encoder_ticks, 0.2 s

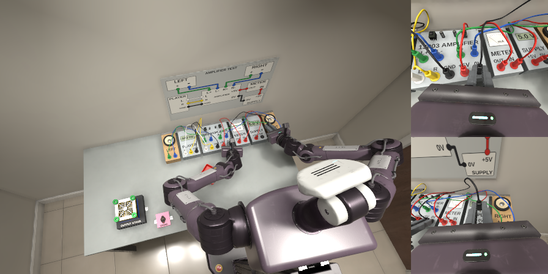R joints 58 56 -110 103 27 -36 -104, 571 -189 967, 87 17 -47, 20 -98 0, 11. L joints 41 26 -94 83 17 -48 -107, 550 20 865, 76 -14 -64, -18 -98 0, 11. Torso joints 874. Base. Camera 23 268 2067, 44 -9 -89, -19 -98 0
2709,2681,794,3218,2361,1639,861,11,2516,2343,974,2988,2240,1503,832,11,874,0,0,2048

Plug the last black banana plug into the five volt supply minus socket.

2708,2681,794,3218,2363,1639,860,0,2517,2345,976,2993,2237,1500,831,27,875,0,0,2048
